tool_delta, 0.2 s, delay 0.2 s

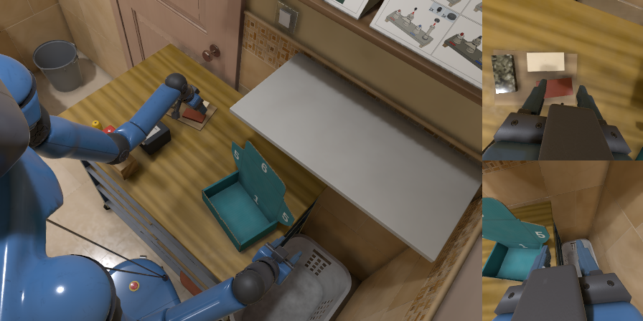R 199 1005 336, 56 57 60, 74 0 -68, 52. L -101 1163 966, 26 91 32, 80 -2 -60, 61. Base. Camera 1241, 6 85 53, 100 -7 0

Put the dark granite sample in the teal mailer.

R500500500500500500501 L504401502508493484500 B500500500
